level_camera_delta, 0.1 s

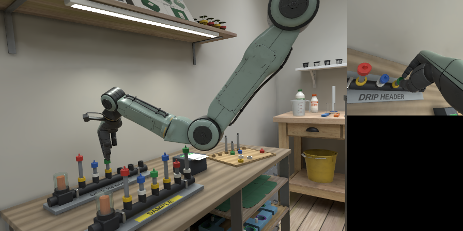R -284 238 989, -2 100 4, -42 -4 90, 0, tips 20 42 149, 21 70 150, 8 53 90, -13 49 80. Base. Camera 378, -1 10 100, 100 6 0

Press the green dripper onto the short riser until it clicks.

R500500500t500499500i500501500m500499500r500500500 B500500500
